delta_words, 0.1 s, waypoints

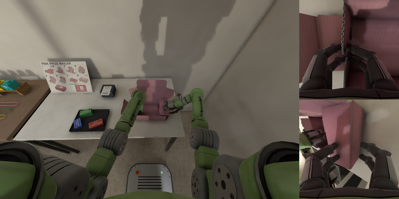R 148 693 438, -64 77 4, 77 64 0, 54, tips 18 -35 147, 18 35 147, -18 35 146, -18 -34 146. L -108 747 460, -13 98 17, 99 14 -1, 0, tips 18 -1 143, 18 -15 143, -18 -9 141, -18 5 140. Base. Head 0 52. Camera 774, 0 79 61, 100 0 0

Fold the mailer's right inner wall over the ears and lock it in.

R left 12 down 1 tipaway 3 tipright 6 close 1t500501500i500500500m500500501r500499500 L left 1 down 11 near 4 tipnear 1t499496498i500512496m500512495r500492497 B500500500
